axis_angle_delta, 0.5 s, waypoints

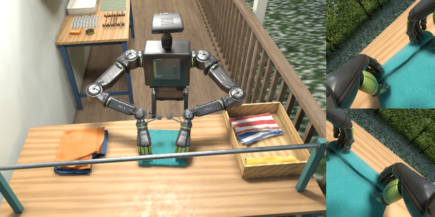R 521 -85 840, 16 9 -98, 97 17 18, 32, tips 15 23 124, 21 70 125, 4 70 125, -12 70 121, -28 72 109. L 519 78 841, 17 -10 -98, -97 18 -18, 32, tips 15 -23 124, 21 -70 125, 4 -70 126, -13 -70 122, -28 -72 109. Base. Camera 1587 90 2119, -75 -6 -66, -6 100 -3

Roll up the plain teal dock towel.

right position: 2.3 0.1 2.1; rotation: -0.01 1.00 0.06 11.7; gripper: 3.2; thumb: 0.0 0.0 0.0; middle: 0.0 0.0 0.1; ring: 0.0 0.0 0.0; little: 0.0 0.0 0.0
left position: 2.2 -0.1 2.2; rotation: 0.01 1.00 -0.06 12.0; gripper: 3.2; thumb: 0.0 0.0 0.0; index: 0.0 0.0 0.0; middle: -0.1 -0.1 0.0; ring: 0.0 0.0 0.0; little: 0.0 0.0 0.0
base: 0.0 0.0 0.0
